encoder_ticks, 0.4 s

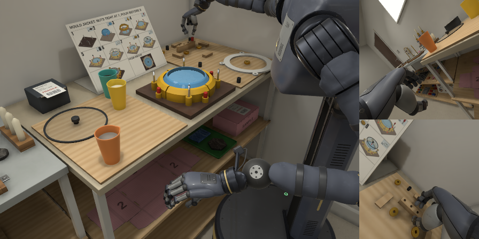R joints -8 75 17 82 67 -61 12, 476 -654 918, -1 1 -100, 92 -39 -1, 26, tips 15 26 125, 24 67 126, 7 67 125, -10 40 66, -22 39 59. L joints -45 31 10 128 -19 -24 53, 374 354 781, 50 7 -86, -86 -11 -50, 44, tips 15 -18 124, 21 -76 125, 4 -77 125, -12 -77 121, -27 -78 109. Torso joints 667. Base. Camera 291 866 1396, 13 -82 -56, -99 -15 -1
1958,2896,2245,2982,2807,1358,2185,26,15,26,125,24,67,126,7,67,125,-10,40,66,-22,39,59,1537,2397,2157,3503,1829,1773,2650,44,15,-18,124,21,-76,125,4,-77,125,-12,-77,121,-27,-78,109,667,0,0,2048

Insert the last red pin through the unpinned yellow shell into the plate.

2092,2923,2114,2809,2859,1400,2097,26,15,27,124,24,67,126,7,68,125,-10,41,65,-21,39,59,1537,2397,2157,3502,1829,1774,2650,44,15,-18,124,21,-76,125,4,-77,125,-12,-77,121,-27,-79,109,668,0,0,2048
